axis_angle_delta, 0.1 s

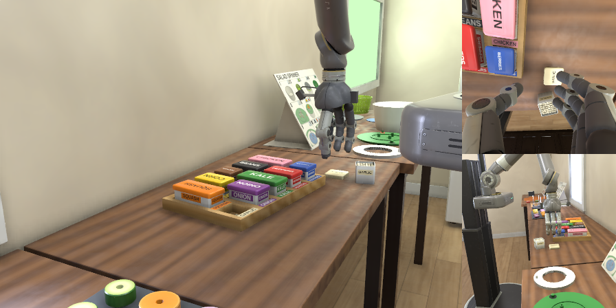R 507 -249 956, 0 -2 -100, 18 -98 2, 62, tips 0 -44 176, 30 41 178, 0 41 178, -30 41 178. Base. Camera -97 770 1220, 67 -70 -24, -72 -69 -2

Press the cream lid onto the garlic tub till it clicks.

position: -0.3 -3.5 -0.9; rotation: -0.74 -0.56 0.37 0.3; gripper: 6.1; thumb: 0.0 0.0 0.0; index: 0.0 0.0 0.0; middle: 0.0 0.0 0.0; ring: 0.0 0.0 0.0
base: 0.0 0.0 0.0
